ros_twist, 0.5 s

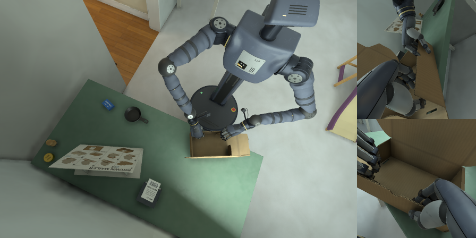R 471 -18 822, -28 30 -91, 81 59 -5, 0, tips 17 39 124, 22 51 124, 2 50 124, -12 50 120, -26 48 109. L 410 119 839, 43 -8 -90, -57 74 -34, 26, tips 15 -26 124, 21 -67 126, 4 -67 125, -13 -68 122, -28 -70 109. Base. Camera 791 -95 1981, -27 -9 -96, -49 87 5

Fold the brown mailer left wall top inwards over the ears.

right_twist: {linear: {x: 0.000, y: 0.000, z: 0.000}, angular: {x: 0.00, y: 0.00, z: 0.00}}
right_gripper: {position: 0.000}
right_thumb: {thumb_x: 0.000, thumb_y: 0.000, thumb_z: 0.000}
right_index: {index_x: 0.000, index_y: 0.000, index_z: 0.000}
right_middle: {middle_x: 0.000, middle_y: 0.000, middle_z: 0.000}
right_ring: {ring_x: 0.000, ring_y: 0.000, ring_z: 0.000}
right_little: {little_x: 0.000, little_y: 0.000, little_z: 0.000}
left_twist: {linear: {x: -0.002, y: 0.105, z: 0.000}, angular: {x: 0.00, y: -0.01, z: 0.19}}
left_gripper: {position: 0.027}
left_thumb: {thumb_x: 0.000, thumb_y: 0.000, thumb_z: 0.000}
left_index: {index_x: 0.000, index_y: 0.000, index_z: 0.000}
left_middle: {middle_x: 0.000, middle_y: 0.000, middle_z: 0.000}
left_ring: {ring_x: 0.000, ring_y: 0.000, ring_z: 0.000}
left_little: {little_x: 0.000, little_y: 0.000, little_z: 0.000}
cmd_vel: {linear: {x: 0.000, y: 0.000}, angular: {z: 0.000}}
